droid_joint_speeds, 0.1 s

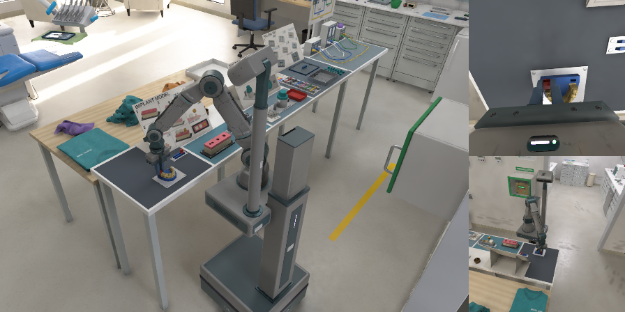R joints -32 26 12 114 -8 40 43, 401 300 43, 0 0 -100, 9 -100 0, 14. Torso joints 502. Base. Camera -815 1036 1179, 56 -57 -60, -70 -71 3

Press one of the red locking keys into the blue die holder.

[0.00, 0.00, 0.00, 0.00, 0.00, 0.00, 0.00, 1.00, 0.000, 0.000, 0.000, 0.00]
